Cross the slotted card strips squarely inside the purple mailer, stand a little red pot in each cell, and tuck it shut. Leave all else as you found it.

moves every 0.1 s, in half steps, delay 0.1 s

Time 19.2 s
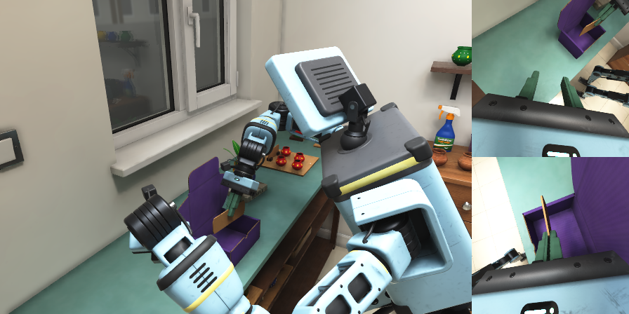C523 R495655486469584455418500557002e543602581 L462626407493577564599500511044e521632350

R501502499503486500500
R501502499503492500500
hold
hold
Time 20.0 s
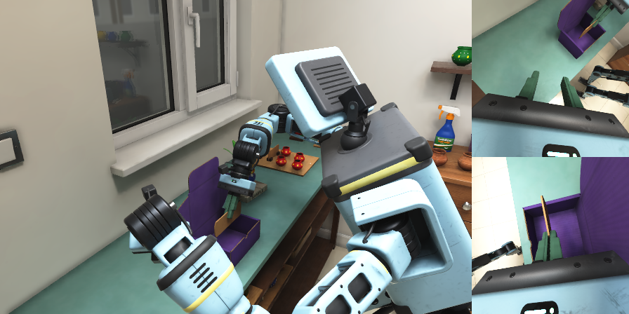C523 R493660487474585454413500549002e543605581 L462626407493577564599500511044e521632350

R490552510500496500500e499522501
R493556504
R496556502
R500554500
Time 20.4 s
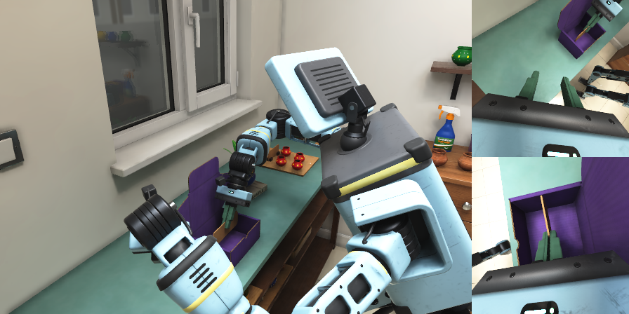C523 R492672488475585453412500547002e542611580 L462626407493577564599500511044e521632350

R500544500
R500534500
R501522501
R499510501500500500522
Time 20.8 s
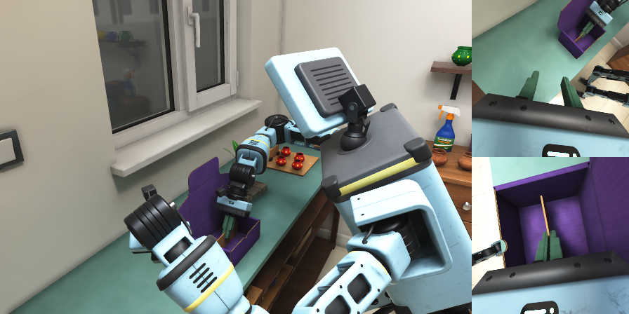C523 R492679488475585454412500547003e542615580 L462626407493577564599500511044e521632350

hold
R500502500
hold
hold
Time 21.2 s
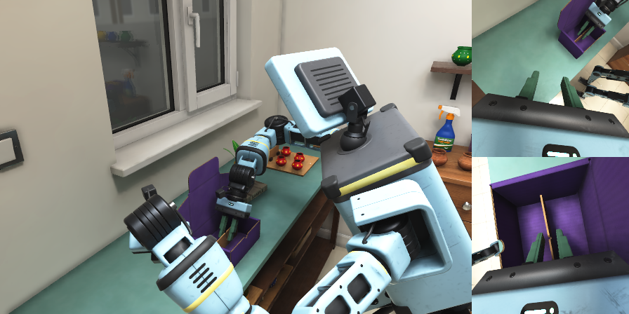C523 R492680489475585453412500547024e542615580 L462626407493577564599500511044e521632350

hold
R500494500
R501486499
R501472499e501480501
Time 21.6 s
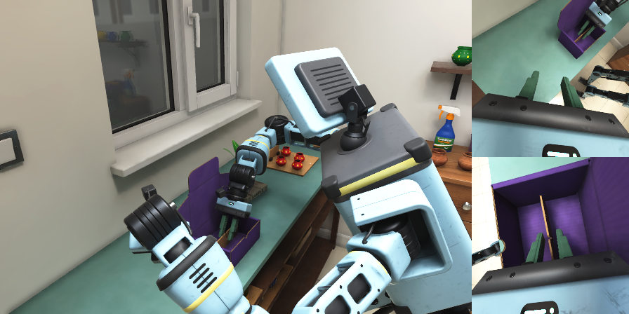C523 R492679488475585453412500547024e542615580 L462626407493577564599500511044e521632350

R503462500e503472503
R503454500500502500500
R506450500500504500500
R506452505500510500500
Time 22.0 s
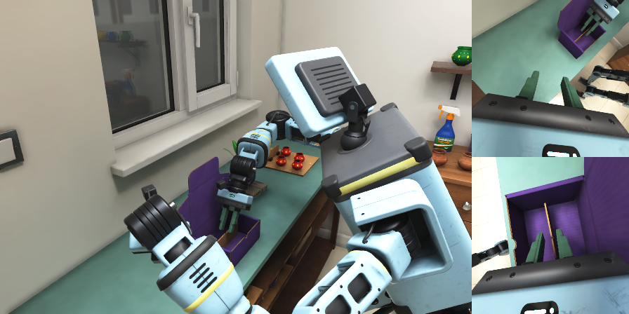C523 R493669488474585454413500549024e543609581 L462626407493577564599500511044e521632350

R506458514500516500500
R509464525500524500500
R511466535500530500500
R514466543500534500500e532472527
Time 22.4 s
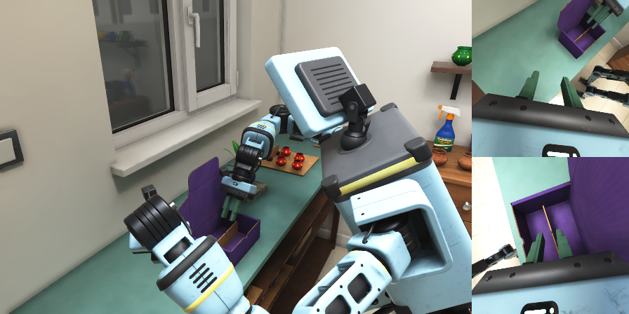C523 R495661494466585459422500563024e547604585 L462626407493577564599500511044e521632350

R514464549500534500500e536472532
R517462555500534500500e541478533
R519460556500536500500e542476531
R520462560500536500500
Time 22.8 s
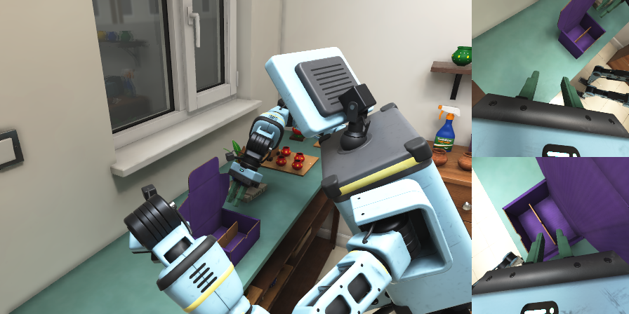C523 R498652505457585469442500581024e555599592 L462626407493577564599500511044e521632350

R520458563500534500500
R522460564500534500500
R522460567500536500500
R522460570500534500500e555484527
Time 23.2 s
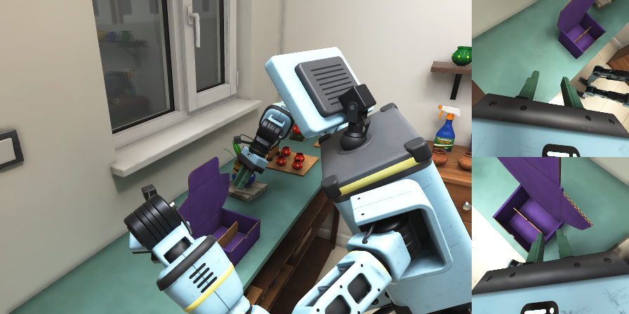C523 R503643520450584482466500594024e566596598 L462626407493577564599500511044e521632350

R523460572500534500500e556486525
R525462573500536500500e556494525
R522464576500536500500e554496521
R522466579500534500500
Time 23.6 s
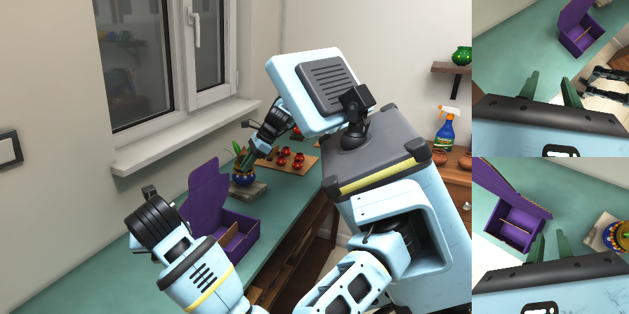C523 R508635536446584495492500600024e579594604 L462626407493577564599500511044e521632350

R522466581501534501500
R524470583500536503500e549522518
R524472586500536503504
R524478588501534501500
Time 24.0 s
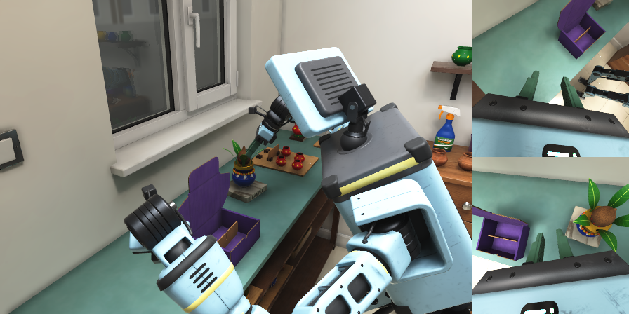C523 R513628554445583510518501598029e591598608 L462625407493577564599500511044e521632350

R522480590501534501500
R522484590501536501500
R522488590501536501500
R522492590501536501500
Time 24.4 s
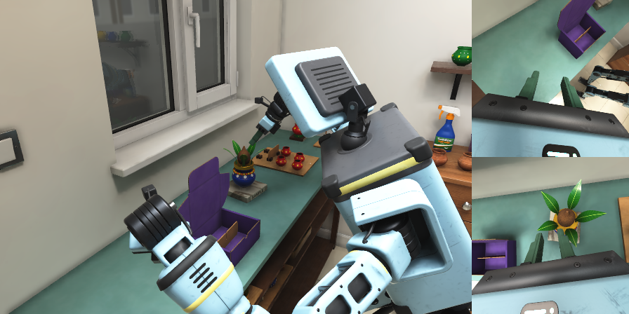C523 R518624574449582524543500590028e601602610 L462626407493577564599500511044e521632350

R521498589501534501500
R522504587503534503500
R522508584503536503500
R521512583503536503500
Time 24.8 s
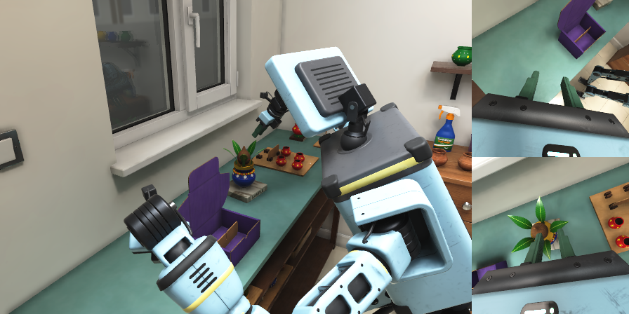C523 R523625593456581538566500576028e609607611 L462626407493577564599500511044e521632350

R521516580501534501500
R523522577503536500500
R522526573504536501500
R520528569503536503500
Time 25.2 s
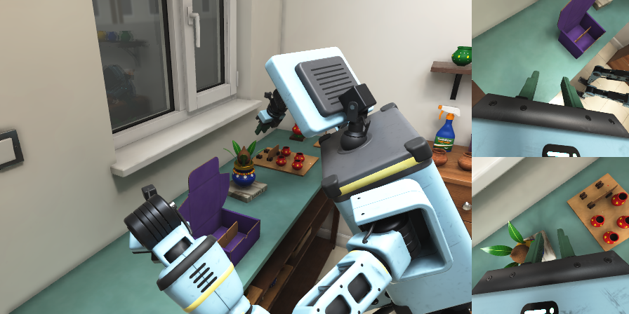C523 R528629610467580550583500555028e613610610 L462626407493577564599500511044e521632350

R519530567501534501500
R520532566503534500500
R520534563503536500500
R520536560501536501500
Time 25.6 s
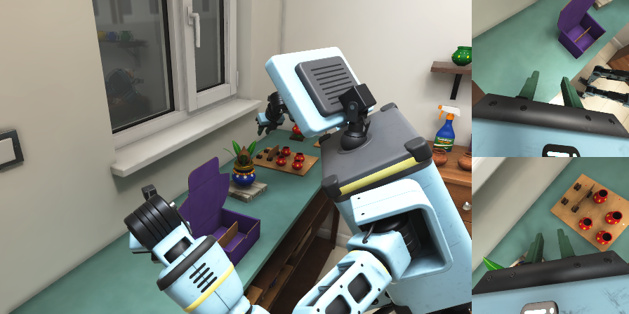C523 R532636625481579558595500531028e615611610 L462626407493577564599500511044e521632350

R519536559501534501500
R521536559503534500500
R520536557503534500500
R519536556503534500500
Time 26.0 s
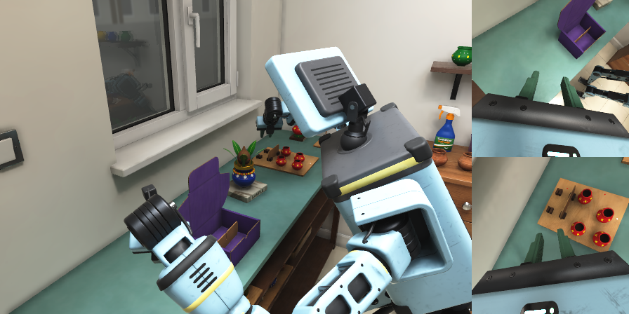C523 R537644638497578562600500505028e614612610 L462626407493577564599500511044e521632350

R519536556503536500500
R520536555503536500500
R520536555500534500500
R520536555500534500500
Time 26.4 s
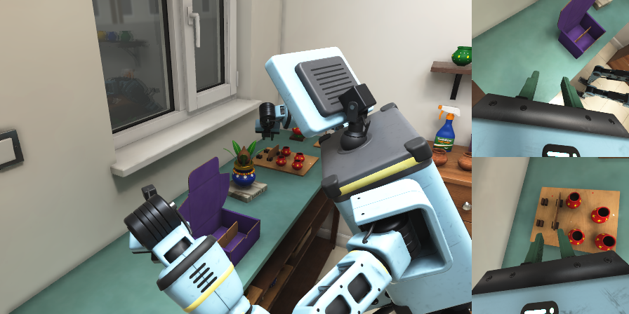C523 R541652650514577562598500479028e610613611 L462626407493577564599500511044e521632350

R520536552503534500500
R518538550503532500500e472496501 Le500502500
R515538545501528499500
R514536535500520500500
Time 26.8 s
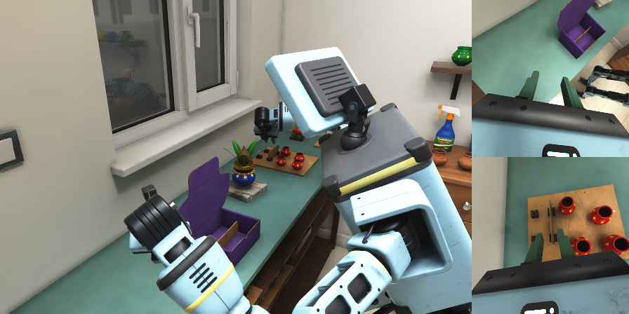C523 R545661661529577557589500455028e603612611 L462626407493577564599500511044e521632350

R512538525500512500500
R508528515
R502518507
hold
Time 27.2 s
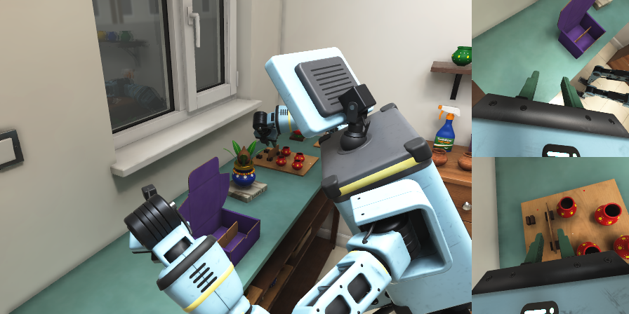C523 R547667665532577556587500450028e601613611 L462626407493577564599500511044e521632350

R500502500
R500500500
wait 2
R500506503
R502514504
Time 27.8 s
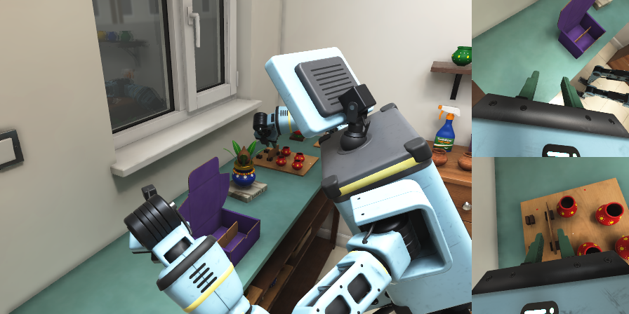C523 R547668665532577556587500451028e601613611 L462626407493577564599500511044e521632350

R503524506
R506530508
R505532510
R505528510
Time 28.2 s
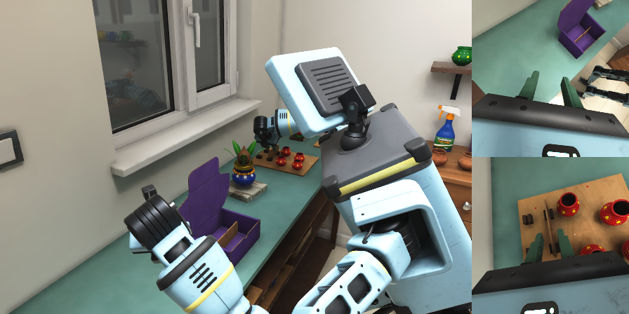C523 R547674667532577556587500451028e601615611 L462626407493577564599500511044e521632350

R504520507
R503514503
hold
R500502500
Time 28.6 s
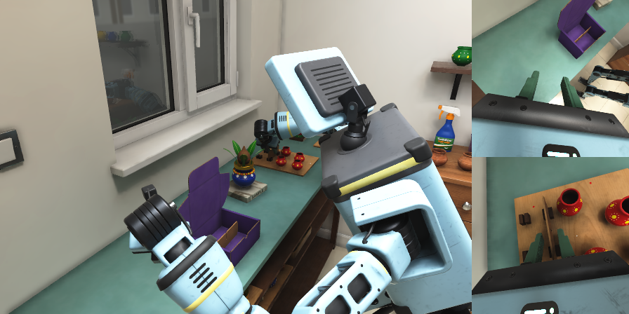C523 R548677668532577556587500451028e600615611 L462626407493577564599500511044e521632350

R500500500501500501472
hold
hold
hold
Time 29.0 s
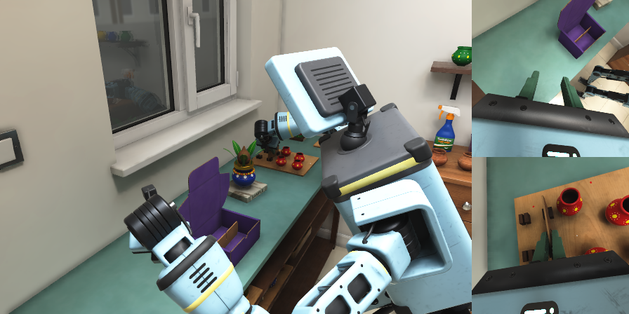C523 R548677668532576556587501451003e601615611 L462626407493577564599500511044e521632350

hold
hold
R499494501
R499488501
R500480500500500500500
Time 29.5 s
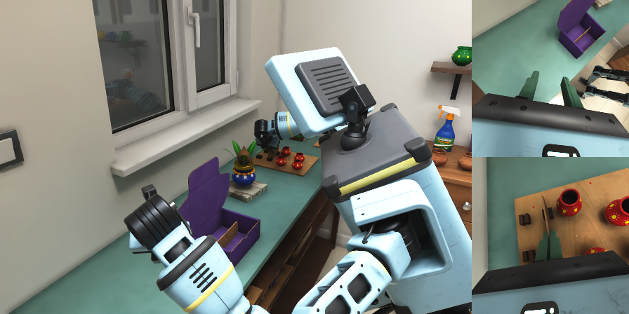C523 R548676668532577556587500450002e601615611 L462626407493577564599500511044e521632350

R500474500
R499466499
R498456496500496500500
R495446490501488499500
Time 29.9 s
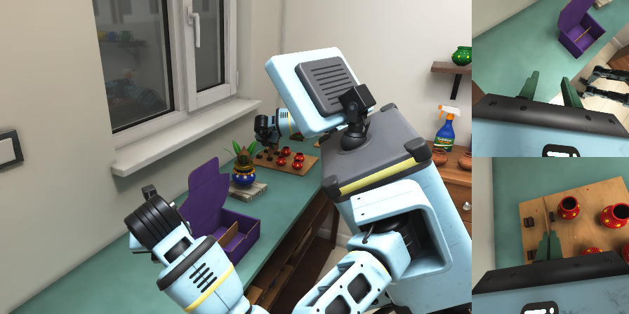C523 R548668668531576556587500452002e603614611 L462626407493577564599500511044e521632350

R492434482503482497500
R488424469504474498500
R482420458504468498500
R477424448504464498500
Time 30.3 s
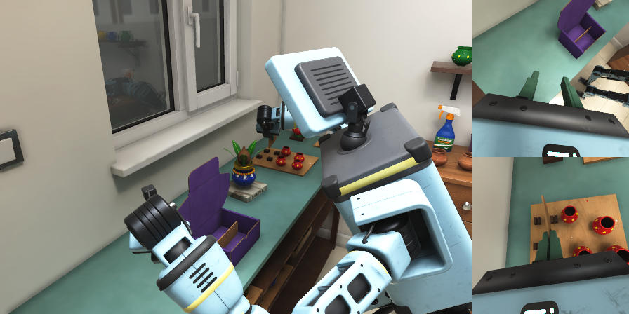C523 R545652661520575564595501469002e610613611 L462626407493577564599500511044e521632350

R476428441504464498500
R474432434504464498500
R473438430501464499500
R471444426501464499500
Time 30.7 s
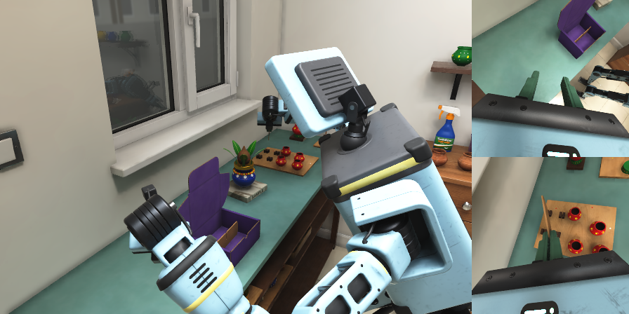C523 R539637647502573569600500497002e614612611 L462626407493577564599500511044e521632350

R471448423500464500500
R472450419500464500500
R471456415499462499500
R469462410497462500500
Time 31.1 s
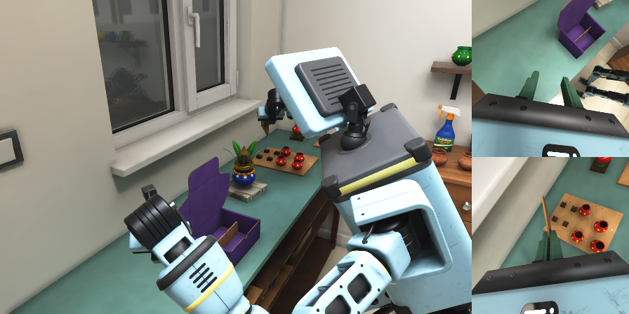C523 R533626629483572567597500525002e613611611 L462626407493577564599500511044e521632350

R468464406496464499500
R469468402496464499500e475478501 Le501500499
R470474400494464497500
R473478397494464497500
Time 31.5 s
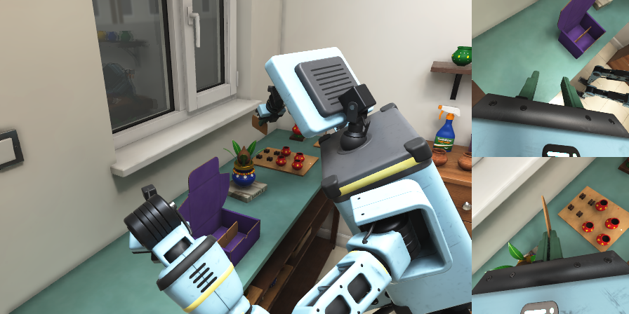C523 R527619607466574558586500551002e608606611 L462626407493577564599500511044e521632350

R473484395496466496500
R473486392496466496500
R474490390494468495500e450464491
R477494390494470495500
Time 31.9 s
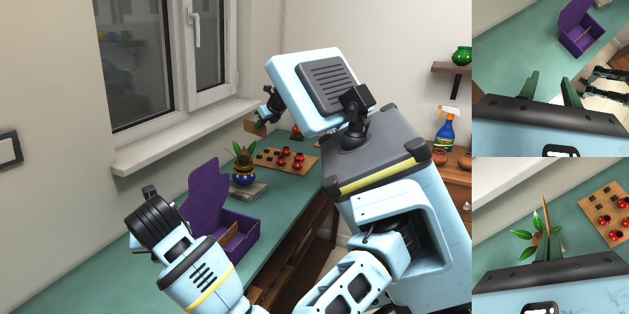C523 R521616584456577545571499571002e598600609 L462626407493577564599500511044e521632350

R480494390496472496500
R483498390496474496500
R486500390496476496500e434462474
R488502390497478497500e433458467
